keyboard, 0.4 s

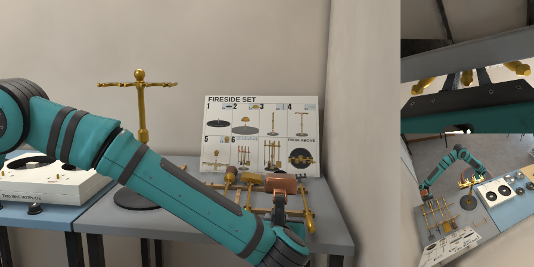R 182 405 777, 19 17 97, -98 0 19, 34. Base. Camera 425, 0 23 97, 100 2 0

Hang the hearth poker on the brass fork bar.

> f1 x34
